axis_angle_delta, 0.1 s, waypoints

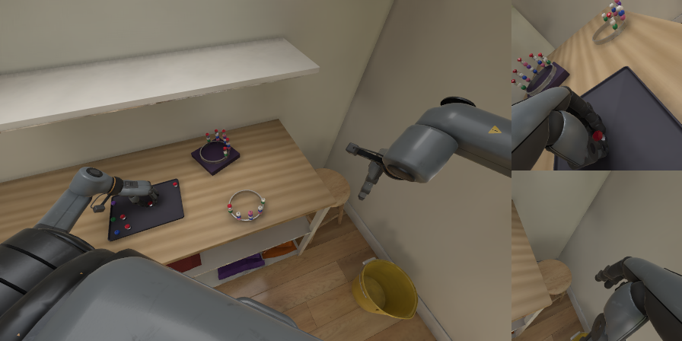R 520 -144 1073, 0 0 -100, 96 -28 0, 96, tips 17 -13 122, 29 106 123, 6 107 125, -18 107 121. L 331 565 802, -2 0 -100, -75 66 1, 7, tips 17 -34 123, 25 -60 125, 6 -55 124, -13 -41 62. Camera 121 28 1499, 58 23 -78, 36 -93 0

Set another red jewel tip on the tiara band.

right position: 0.0 0.0 0.1; rotation: -0.02 0.38 0.93 0.5
left position: -0.1 0.0 0.0; gripper: 0.0; thumb: 0.1 -0.8 -0.2; index: 0.0 0.5 -0.2; middle: 0.0 0.4 -0.2; ring: 0.0 0.0 -0.3
